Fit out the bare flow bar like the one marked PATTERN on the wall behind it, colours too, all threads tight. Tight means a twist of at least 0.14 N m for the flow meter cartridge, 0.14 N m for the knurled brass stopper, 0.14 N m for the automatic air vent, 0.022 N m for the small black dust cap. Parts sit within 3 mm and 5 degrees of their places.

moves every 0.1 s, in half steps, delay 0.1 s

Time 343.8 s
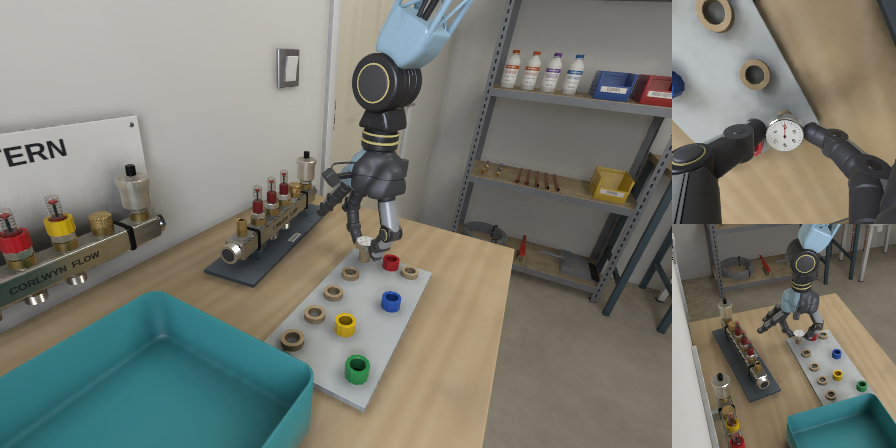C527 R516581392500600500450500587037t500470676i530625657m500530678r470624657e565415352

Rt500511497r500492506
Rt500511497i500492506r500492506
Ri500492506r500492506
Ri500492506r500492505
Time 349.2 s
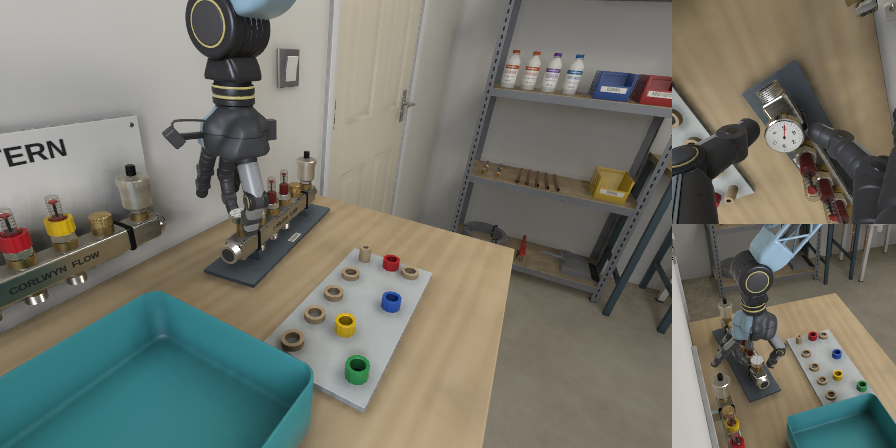C527 R461567382500600500442500581050t500463676i530614666m500535678r470613666e542425342

R500490500i500509493r500509493
R500474500r500505496
R502458499i500502498
R502450499r500501499
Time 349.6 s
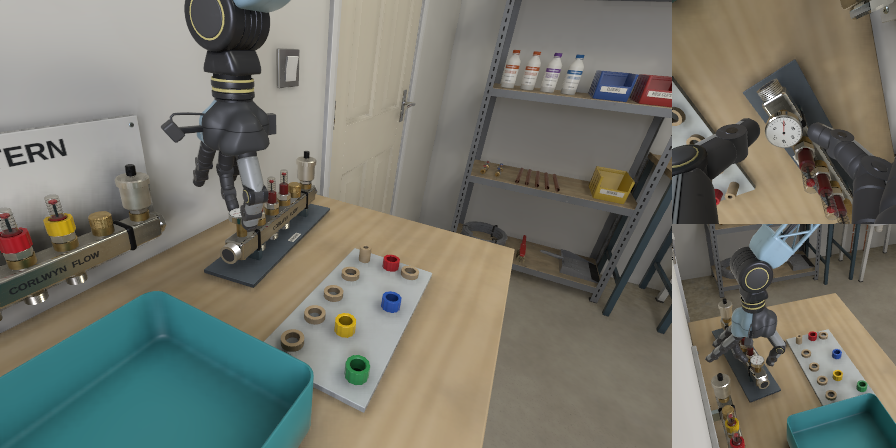C527 R461563382500600500442500581050t500463676i530624658m500535678r470624658e542424342

R513442500500506500500t500503500m500497500
R534432503500516500500t500505500m500495500
R565440506500524500500t500501500m500498500e554446487
R590470506498526501500t500505499i500502498m500492498r500497502e558448491
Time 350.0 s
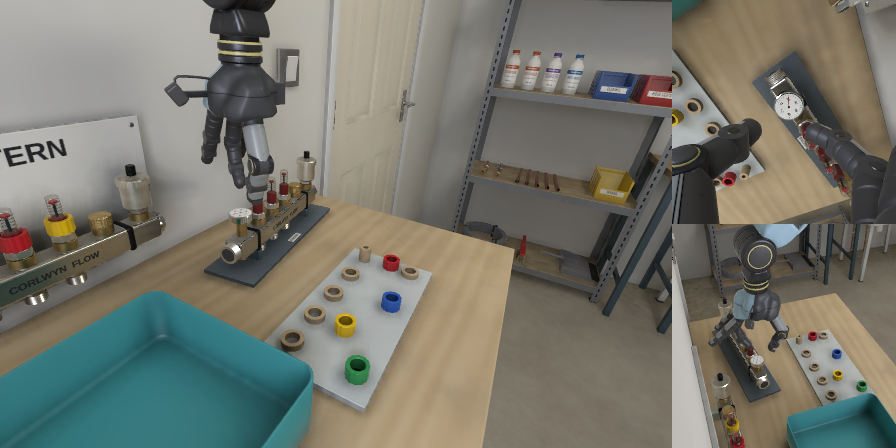C527 R465551383500600501448499586044t500465676i530621661m500532678r470624658e547416338

R604504507497526500500t500502500i500504496m500498500r500501499e552458494
R606522509499526498500t500504499i500503497m500494499r500499500e543466496
R604530507499528498500t500500501i500505495m500502501r500502498
R602538507499528498500i500503497
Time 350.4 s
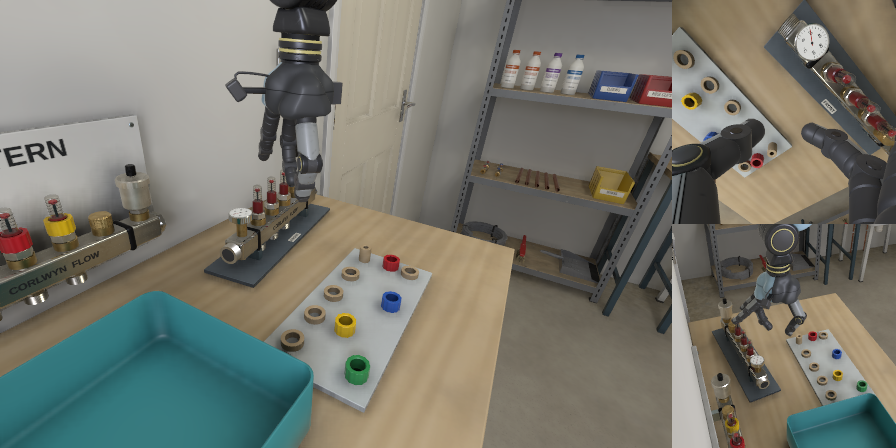C527 R486551384499600500466500594037t500468675i530620661m500528677r470623658e559406336

R602544507500528500500i500503497r500502499
R599548507500526500500
R596550506500526500500i500506495
R594556508499528498500
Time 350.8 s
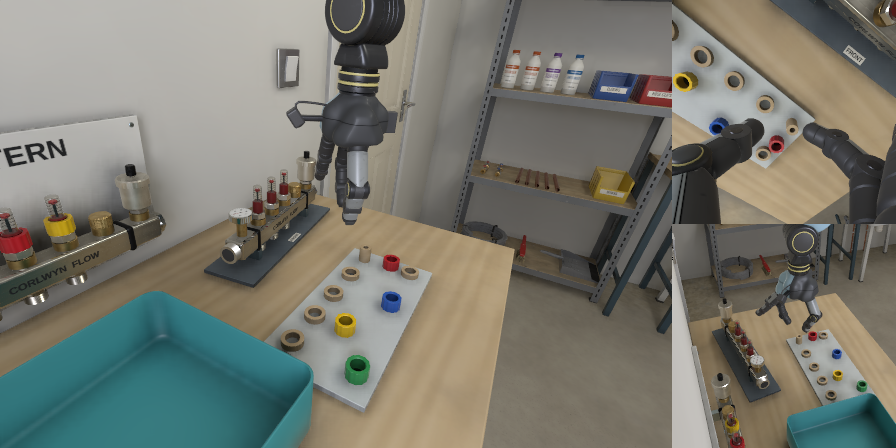C527 R507561385499600500485500599040t500467676i530618663m500530678r470625656e565403337

R585558505499526498500
R576558504502524499500i500503497
R559554503502520499500
R541548503500516500500i500501499
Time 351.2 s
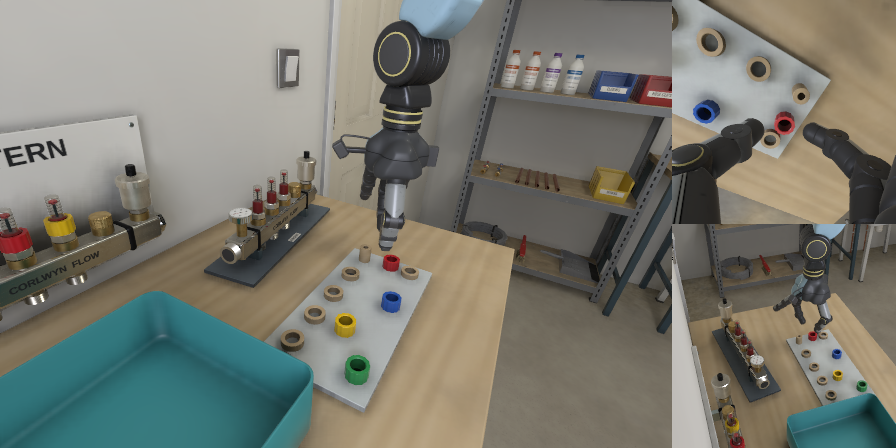C527 R524573387500600500504500600040t500467676i530623658m500530678r470625657e567405342

R520532502500510500500i500503497
R508514501
hold
hold
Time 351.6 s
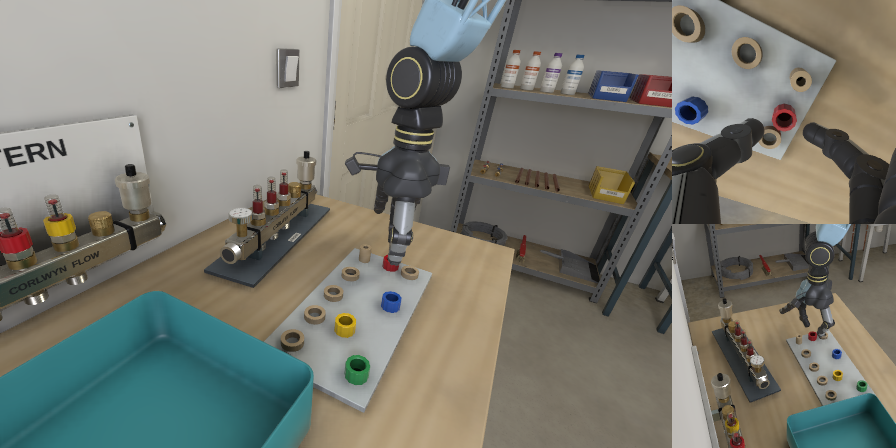C527 R528579387499600500510500600040t500467676i530622659m500530678r470625657e566408345

hold
R501518502
R498534501
R498540501
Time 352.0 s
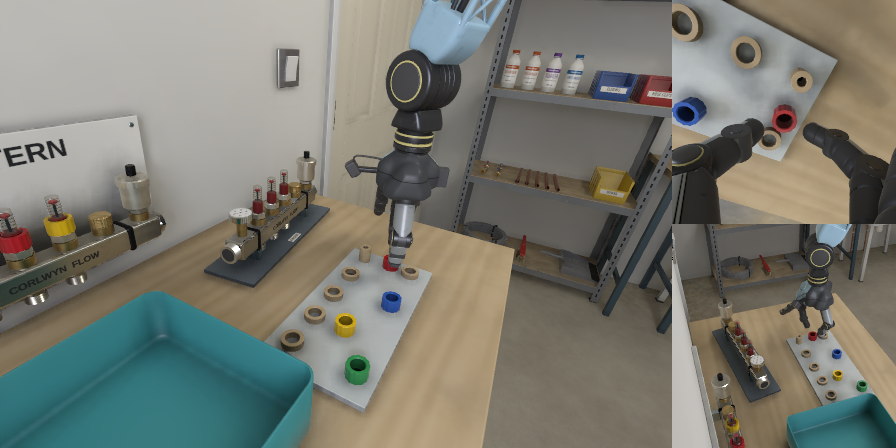C527 R529581387500600500510500600040t500467676i530622659m500530678r470625657e565409346

R498528501
R502514499
R502504499500500500500
hold
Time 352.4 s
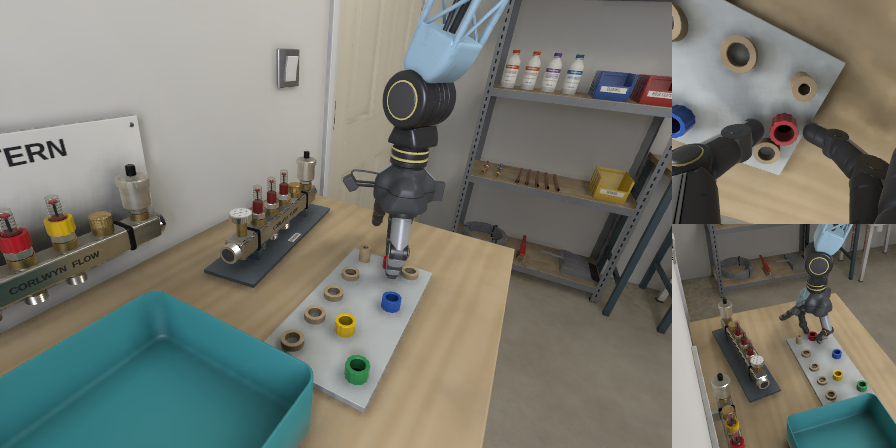C527 R528586387500600500510500600040t500467676i530622659m500530678r470625657e562413349

R500500500t500503499i500503498m500499500
Rt500506499m500495500
Rt500506500
hold
Rt500504500m500495500
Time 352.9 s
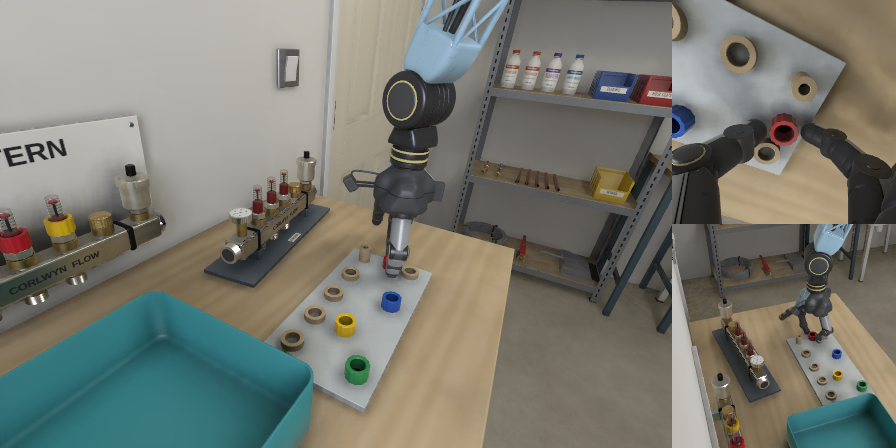C527 R528586387500600500510500600033t500471676i530624657m500527678r470625657e562413349

Rt500505500
Rt500502500m500499500
Rt500504499i500498502m500494498r500499501
Rt500508497i500493506m500487495r500495504
Rt500511496m500482494r500491508
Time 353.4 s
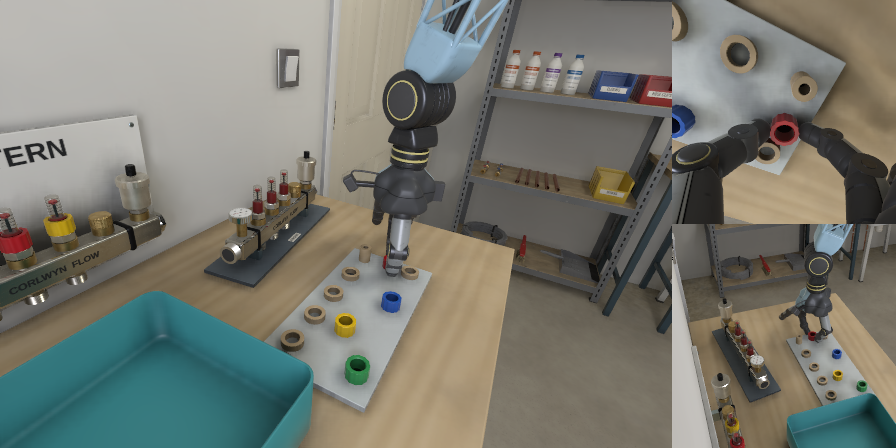C527 R528586387500600500510500600027t500474676i530624658m500525678r470624657e562413349

Ri500492506
Rt500511496i500492506m500483494r500492506
Ri500492506r500492506
Ri500492505r500492506
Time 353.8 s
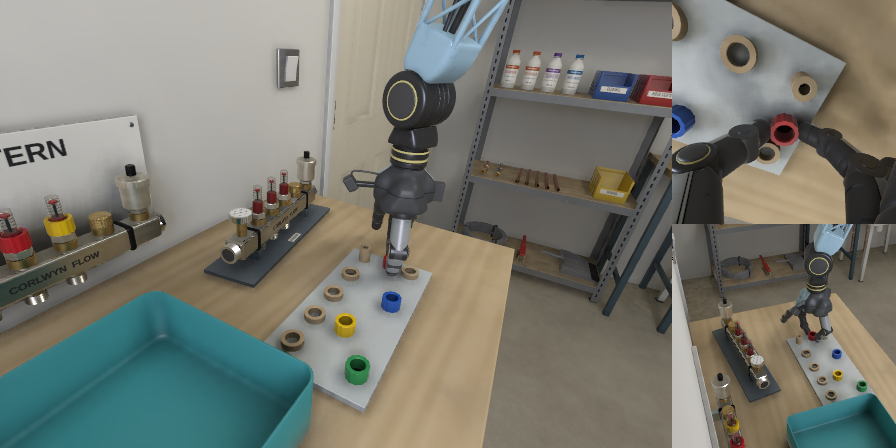C527 R528586387500600500510500600025t500475675i530614665m500523677r470614666e562413349

Ri500492505r500492505
R500498500i500492505r500495503
R500488500i500492505r500498501
R498476501i500492505r500496502
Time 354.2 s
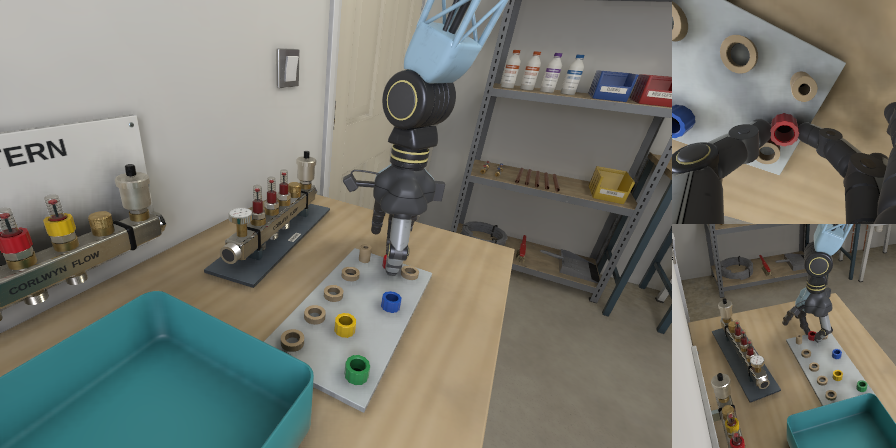C527 R528586387500600500510500600025t500475675i530605671m500524677r470606671e562413349

R485462504500496500500
R468452511500494500500
R446444519500490500500r500496502e506484482
R429438524500490500500e503488485
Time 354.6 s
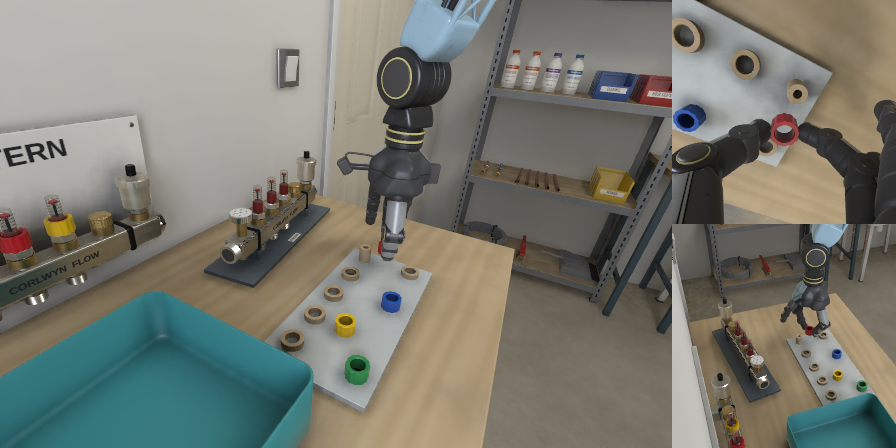C527 R524577389500600500507500600025t500475675i530598675m500524677r470602673e564409345

R422440525500488500500r500496502
R418442526500488500500
R416446527500488500500
R415448529500488500500r500497501
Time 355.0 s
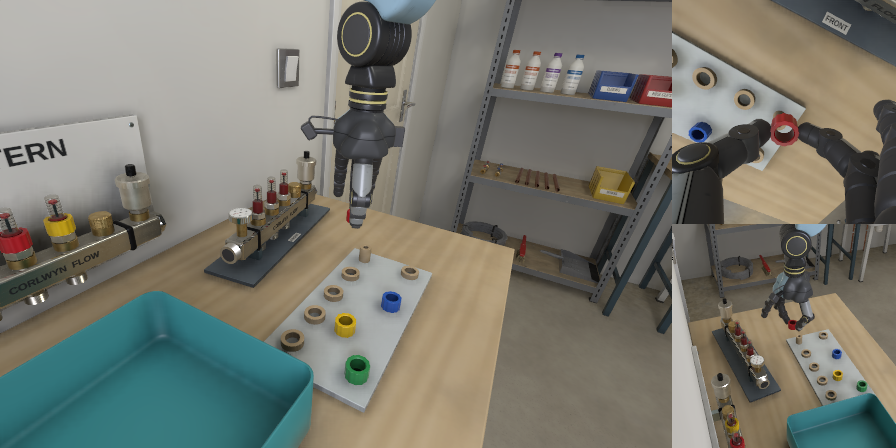C527 R507565394500600500498500600025t500475675i530598676m500524677r470599675e563408342

R415450529500488500500
R414452527500488500500
R413454530500488500500r500498501
R413458530500488500500
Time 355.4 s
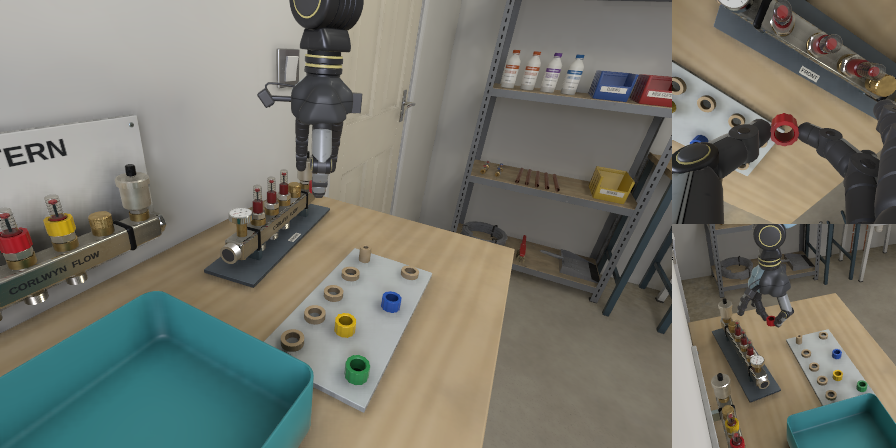C527 R490554400500600500489500599025t500475675i530598676m500524677r470596676e558411342

R416466527501490502500
R425476523501490502500
R444494517501492502500
R462508513500494500500
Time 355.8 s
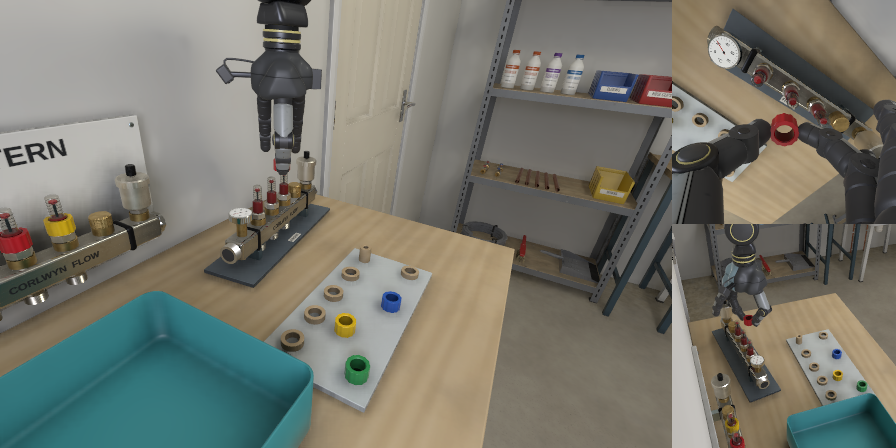C527 R473548405500600500482500598025t500475675i530598676m500524677r470594677e552417344

R479510507
hold
hold
R503498500501500502500
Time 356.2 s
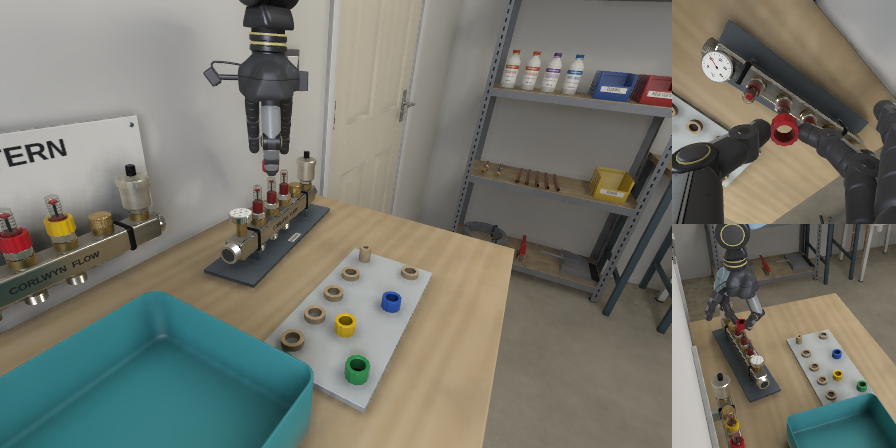C527 R469549407500600500480500598025t500475675i530598676m500524677r470594677e548422346

hold
hold
R502510499
R502520499
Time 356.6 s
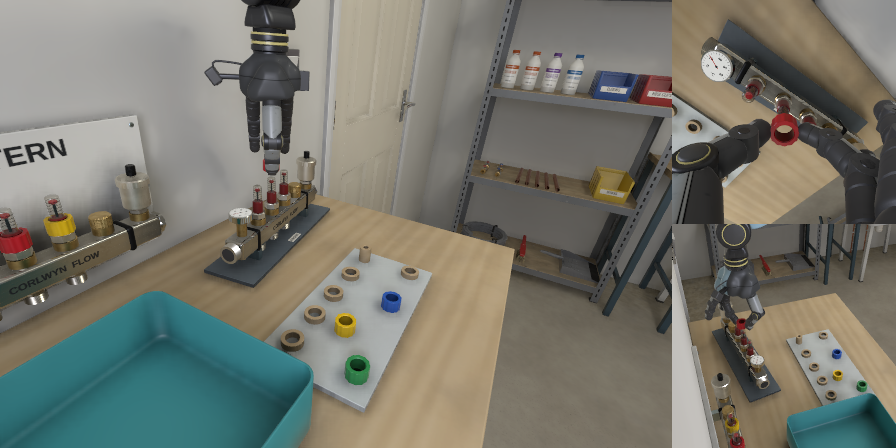C527 R470549407500600500480500598025t500475675i530598676m500524677r470594677e549421346

R500532500
R500536500e494518515
R500540500
R500540500
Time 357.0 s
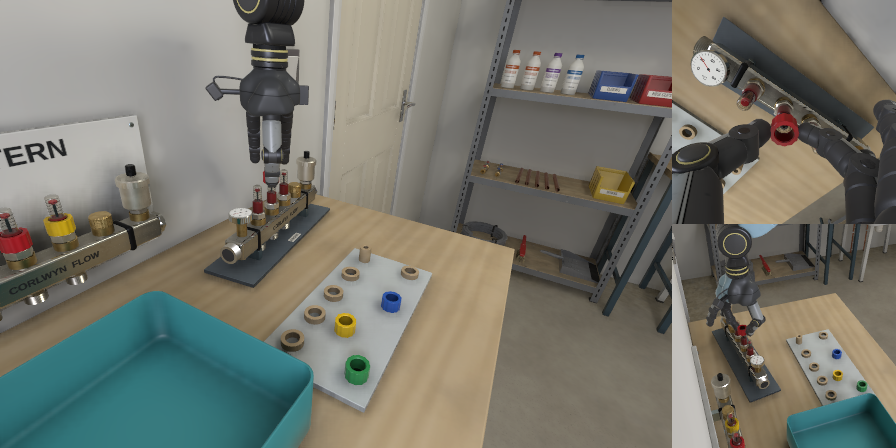C527 R470556407500600500480500598025t500475675i530598676m500524677r470594677e547424347

R500540500
R499538498
R500528500
R500514500
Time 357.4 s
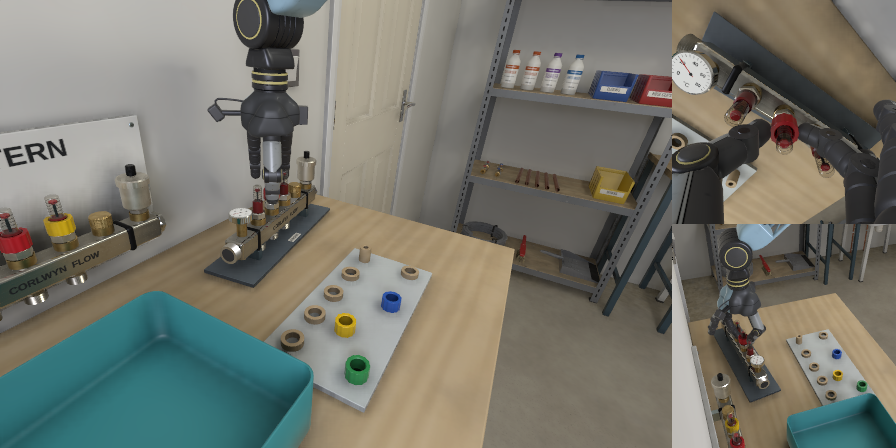C527 R470564407500600500480500598025t500475675i530598676m500524677r470594677e545428349

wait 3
Rt500505498m500491497
Rt500501500m500499500
Rt500499500m500501500
hold
Rt500499500m500501500
Rt500499500
Rt500495500i500502499m500505500r500502499
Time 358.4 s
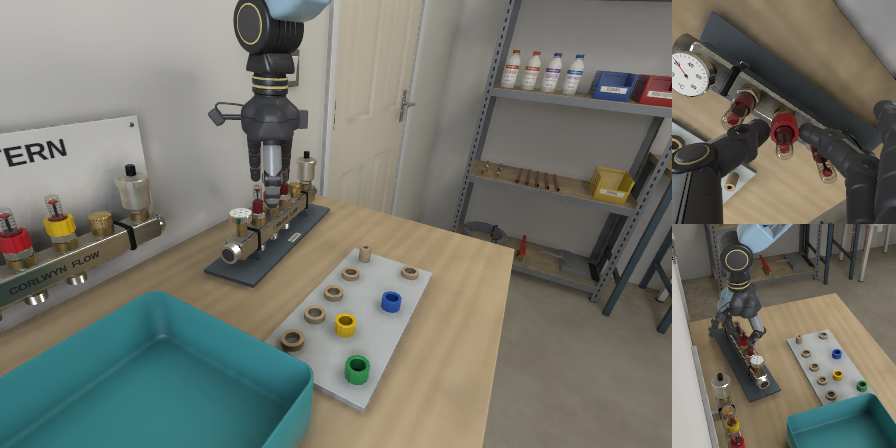C527 R470565407500600500480500598030t500473676i530598676m500526678r470594677e545429350

Rt500493500i500514492m500506500r500516491
Rt500495500i500515491m500504500r500517491
Ri500514491r500517490
R500490500i500510493r500516489
R500474500i500509492r500513490
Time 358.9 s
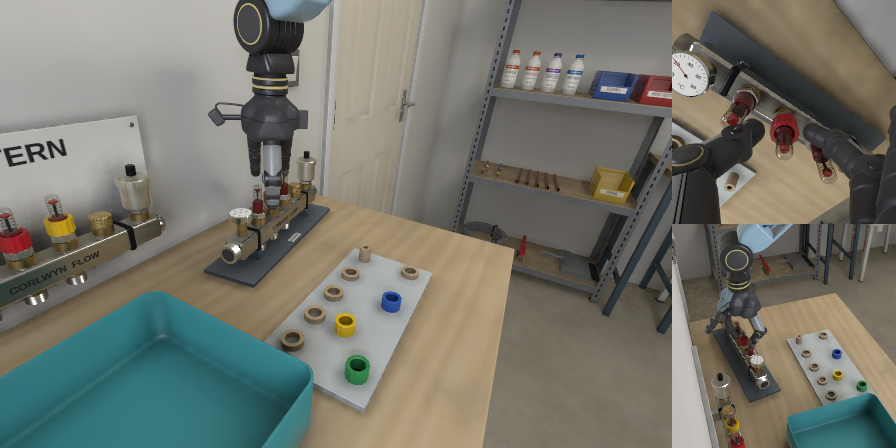C527 R470565407500600500480500598040t500467676i530612668m500531678r470610668e545429350

R500454500i500508494r500510492
R500438500
R502438499
R502454499i500505496
